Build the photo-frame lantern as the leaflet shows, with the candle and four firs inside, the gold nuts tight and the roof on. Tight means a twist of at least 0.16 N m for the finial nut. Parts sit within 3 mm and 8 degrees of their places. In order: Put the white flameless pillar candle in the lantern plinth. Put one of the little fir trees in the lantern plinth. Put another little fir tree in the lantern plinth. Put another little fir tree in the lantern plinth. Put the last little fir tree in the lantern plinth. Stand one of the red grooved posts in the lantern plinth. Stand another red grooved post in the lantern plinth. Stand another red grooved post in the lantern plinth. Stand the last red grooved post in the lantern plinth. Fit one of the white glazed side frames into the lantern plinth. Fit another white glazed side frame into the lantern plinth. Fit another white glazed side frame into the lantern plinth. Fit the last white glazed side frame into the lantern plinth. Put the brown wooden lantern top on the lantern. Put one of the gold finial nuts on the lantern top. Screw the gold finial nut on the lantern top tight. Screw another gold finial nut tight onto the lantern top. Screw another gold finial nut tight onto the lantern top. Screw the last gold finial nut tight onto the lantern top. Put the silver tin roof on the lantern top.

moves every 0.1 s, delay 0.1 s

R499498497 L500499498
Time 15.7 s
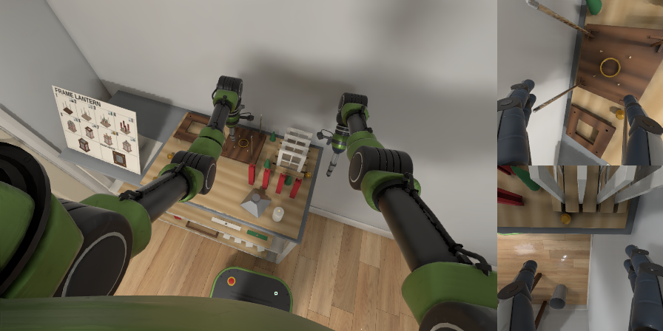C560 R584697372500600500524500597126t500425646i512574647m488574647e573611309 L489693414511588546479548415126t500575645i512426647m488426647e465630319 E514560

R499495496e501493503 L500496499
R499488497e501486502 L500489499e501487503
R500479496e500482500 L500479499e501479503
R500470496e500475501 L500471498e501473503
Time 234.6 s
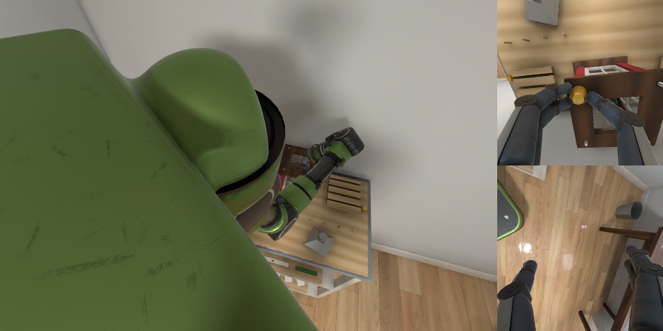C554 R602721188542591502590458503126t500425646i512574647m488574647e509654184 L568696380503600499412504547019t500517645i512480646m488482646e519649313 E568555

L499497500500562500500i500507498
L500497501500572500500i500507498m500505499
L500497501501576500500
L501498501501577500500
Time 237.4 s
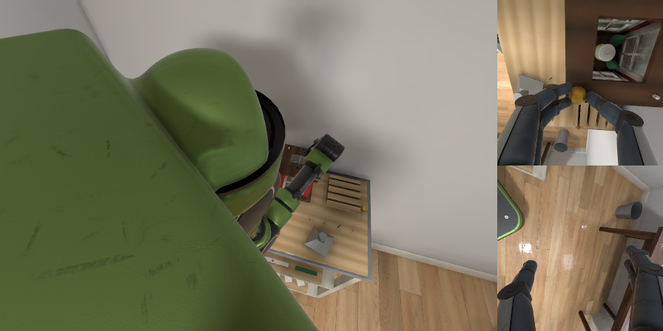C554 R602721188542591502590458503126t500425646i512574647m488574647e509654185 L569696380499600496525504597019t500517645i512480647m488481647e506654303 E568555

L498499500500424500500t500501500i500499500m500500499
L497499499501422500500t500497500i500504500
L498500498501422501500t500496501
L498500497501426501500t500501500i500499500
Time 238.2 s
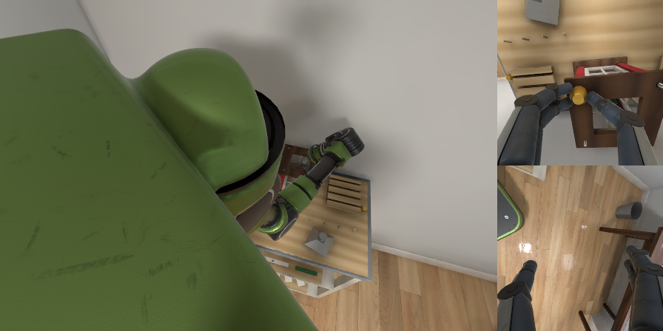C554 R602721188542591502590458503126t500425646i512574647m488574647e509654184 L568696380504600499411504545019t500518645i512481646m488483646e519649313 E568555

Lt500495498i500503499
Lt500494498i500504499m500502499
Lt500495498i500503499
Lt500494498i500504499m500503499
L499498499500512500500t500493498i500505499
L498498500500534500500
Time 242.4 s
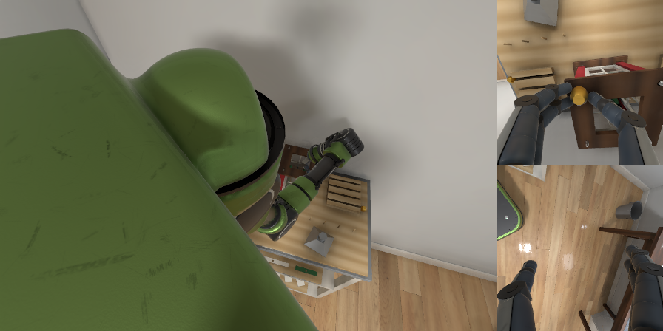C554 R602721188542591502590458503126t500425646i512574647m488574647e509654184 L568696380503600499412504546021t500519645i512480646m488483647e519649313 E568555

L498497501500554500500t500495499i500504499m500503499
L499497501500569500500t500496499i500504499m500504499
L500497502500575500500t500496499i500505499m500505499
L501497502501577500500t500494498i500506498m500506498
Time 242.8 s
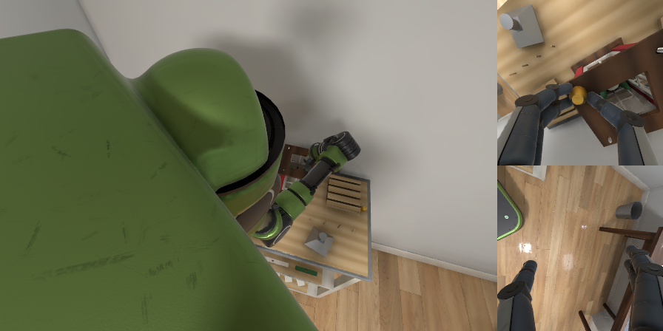C554 R602721188542591502590458503126t500425646i512574647m488574647e508654184 L568696380502600496447504584018t500517645i512481646m488483646e515651309 E568555

L501498501501578500500i500507498
L501499499502578499500t500494498m500507498
L500498500502553499500t500497499i500504499m500503499
L499498501502508499500t500501500i500499500m500499500
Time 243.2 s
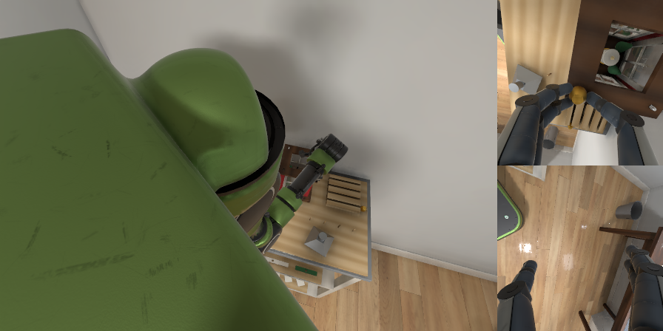C554 R602721188542591502590458503126t500425646i512574647m488574647e508654185 L569696380498600495526505596017t500517645i512481646m488484646e507654304 E568555

L498497502501465499500t500502500i500498500m500498500
L498498501501438499500t500503500i500497500m500497500
L497499500501427500500t500501500i500499500m500500499
L498499500501424500500t500502500i500498500m500500499
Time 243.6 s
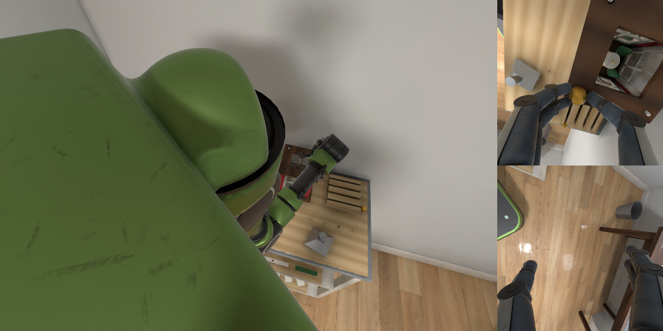C554 R602721188542591502590458503126t500425646i512574647m488574647e509654185 L569696380500600496497504600022t500519645i512479647m488480647e508654305 E568555

L497499499501423501500t500497501i500505500m500501500
L498500498501422501500m500500501
L498500497500435501500m500499500
L499500497500458501500t500499499i500501499m500501499
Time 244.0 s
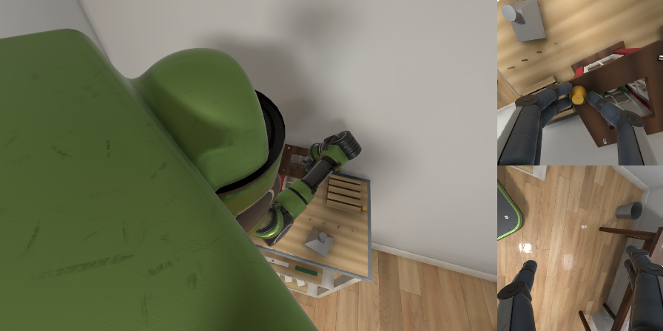C554 R602721188542591502590458503126t500425646i512574647m488574647e509654185 L568696380503600498425504565020t500518646i512481647m488480647e516651310 E568555

L499499498t500496498i500502499m500504499
Lt500492496i500505498m500506498
Lm500506498
Lt500494498i500504499m500503499
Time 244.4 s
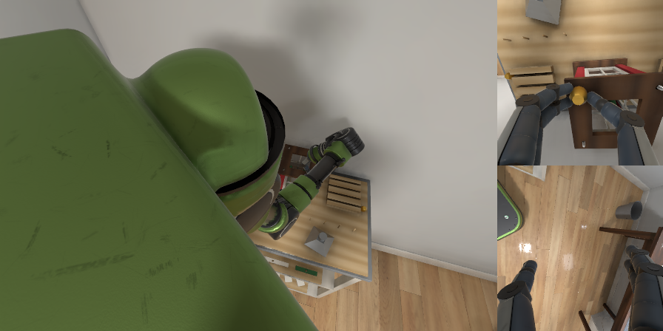C554 R602721188542591502590458503126t500425646i512574647m488574647e509654184 L568696380503600499410503544018t500517645i512481646m488483646e519649314 E568555

hold
hold
L499498500500522500500
L498497501500545500500
L499497501500565500500
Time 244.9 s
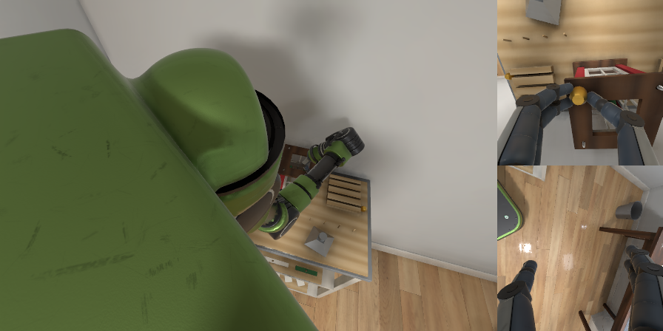C554 R602721188542591502590458503126t500425646i512574647m488574647e509654184 L568696380503600498412504547018t500517645i512481646m488483646e519649313 E568555

L500497501501574500500
L501497501501577500500i500506498m500503499
L501497501501577499500t500494498i500507498m500504499
L501498500501577499500t500493498m500505499
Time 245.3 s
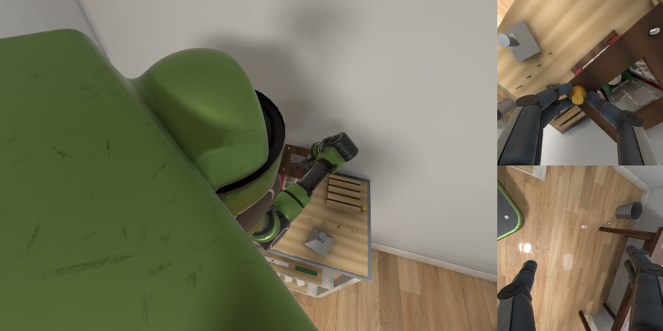C554 R602721188542591502590458503126t500425646i512574647m488574647e508654184 L568696380501600495465505594017t500517645i512481647m488483646e512652307 E568555

L501499499502570499500t500495498i500505498m500504499
L500498500502531499500t500499499i500502499m500501499
L499498501502486499500t500501500i500499500m500499500
L497498501501449499500t500502500i500498500m500498500
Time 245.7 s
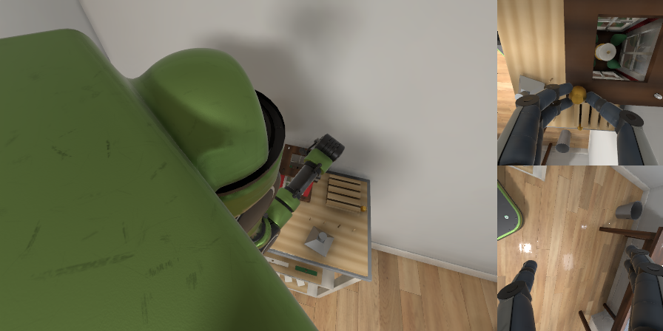C554 R602721188542591502590458503126t500425646i512574647m488574647e509654185 L569696380498600496537504593017t500516645i512481647m488483646e506654303 E568555

L497498501501431499500t500501500i500499500m500500499
L497499500501425500500t500502500i500498500m500499500
L497499499501423500500t500497501i500505500
L498499498501422501500m500499501
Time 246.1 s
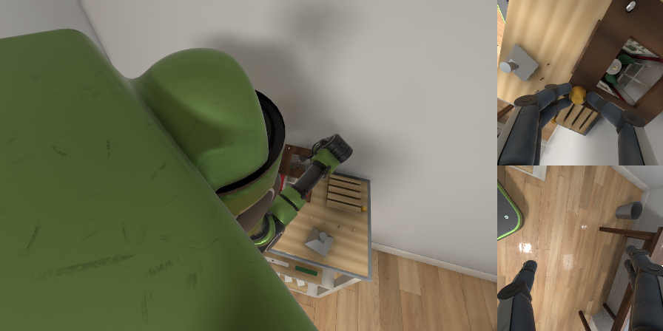C554 R602721188542591502590458503126t500425646i512574647m488574647e509654185 L568696380501600496477504597021t500518645i512479647m488480646e511653306 E568555

L498500497500426501500
L499500497500446501500t500499499i500501499m500501500
L499500498500473501500t500495497i500503498m500504498
L499499499500510501500t500492496i500505498m500507498
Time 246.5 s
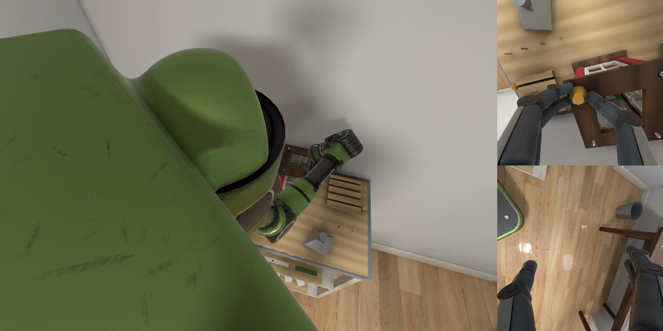C554 R602721188542591502590458503126t500425646i512574647m488574647e509654185 L568696380504600499415504553020t500518646i512482647m488479647e518649313 E568555

L499498501499541500500t500491496i500506498
L499497501500563500500t500493498i500505499m500503500
L500497502500573500500t500495499i500504499m500501500
L501497502501576500500t500495498i500505498m500502499
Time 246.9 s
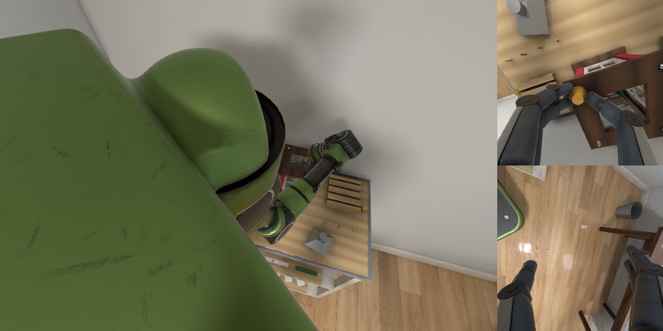C554 R602721188542591502590458503126t500425646i512574647m488574647e509654184 L568696380503600497431504572017t500516645i512481646m488482646e516651310 E568555

L502498502501577500500t500494498i500507498m500504499
L501499500502577499500t500493497m500505498
L501499499502570499500t500495498i500506498m500504498
L500498500502531499500t500499500i500502500m500501500
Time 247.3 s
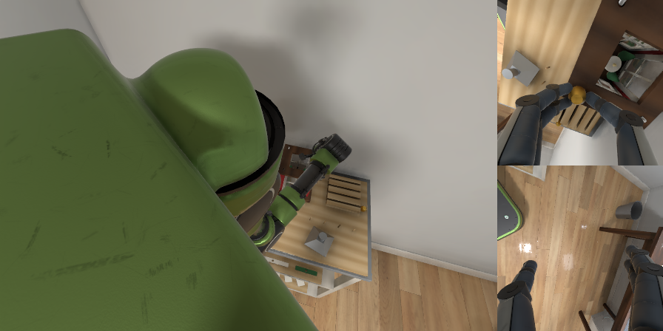C554 R602721188542591502590458503126t500425646i512574647m488574647e509654185 L569696380499600495507505600017t500516645i512481647m488482646e508654305 E568555

L499498501501486499500t500501500i500499500m500499500
L498498501500449499500t500503500i500498500m500498500
L497499500500431499500t500501500i500500499m500500499
L497499499501424500500t500501500i500499500m500499500
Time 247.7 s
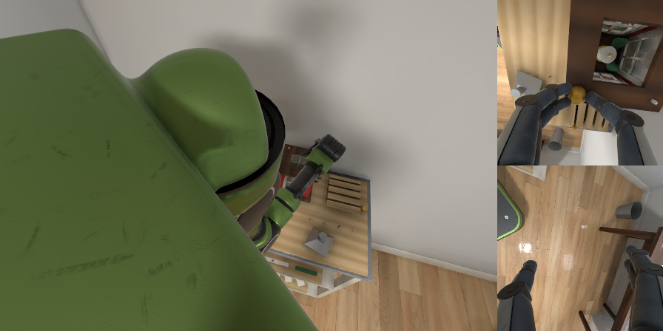C554 R602721188542591502590458503126t500425646i512574647m488574647e509654185 L569696381499600496517504598020t500517645i512479647m488480646e507654304 E568555

L497499498501422501500t500498501i500505500m500503501
L498499498501421501500t500497501
L498500497501425501500t500501500i500500499m500505500
L498500497500445501500t500499500i500502500m500503500
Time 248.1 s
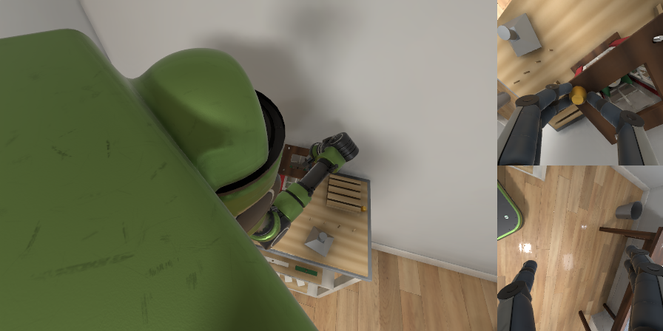C554 R602721188542591502590458503126t500425646i512574647m488574647e509654185 L568696380503600497440504580019t500517646i512481647m488481647e515651309 E568555

L498499498500473501500t500495498i500504499m500503499
L498498499499510501500t500491497i500507498m500504498
L498497501500541501500t500492497i500506498
L499497501500563500500
